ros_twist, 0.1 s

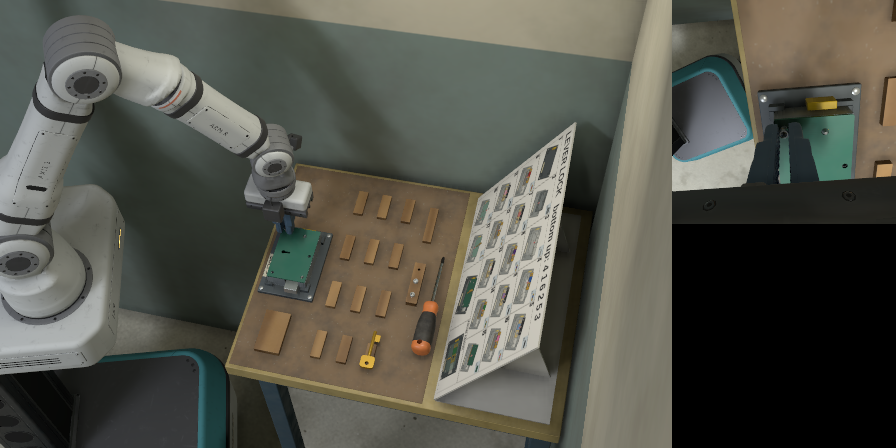R 488 90 54, -1 0 -100, 95 -31 -1, 8. Base. Camera 645 -918 1544, -4 56 -83, 100 -6 -8

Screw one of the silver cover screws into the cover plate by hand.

twist: {linear: {x: 0.000, y: 0.000, z: -0.011}, angular: {x: 0.00, y: 0.00, z: 0.00}}
gripper: {position: 0.000}
cmd_vel: {linear: {x: 0.000, y: 0.000}, angular: {z: 0.00}}
